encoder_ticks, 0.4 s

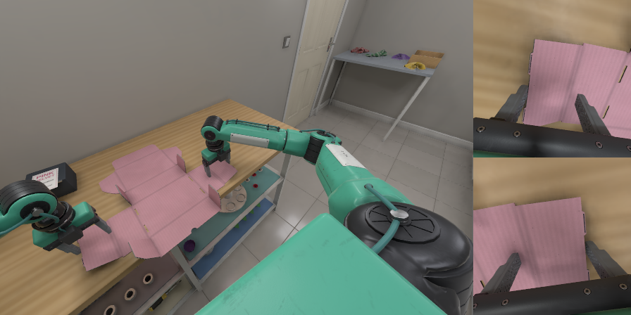R joints 62 46 -67 97 68 -96 37, 609 -276 17, 2 -5 -100, 17 -98 5, 97. L joints 82 46 -90 112 -97 83 -104, 530 184 51, 1 -6 -100, 18 -98 6, 71. Torso joints 631. Base. Head -34 43. Camera 123 -45 568, 61 -41 -68, -56 -83 0
2756,2566,1291,3151,2826,959,2465,97,2976,2575,1019,3325,942,2990,869,71,631,0,0,2048,1664,2533

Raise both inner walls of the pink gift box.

2755,2563,1287,3152,2821,958,2470,98,2998,2562,1044,3327,975,3009,874,70,631,0,0,2048,1664,2533
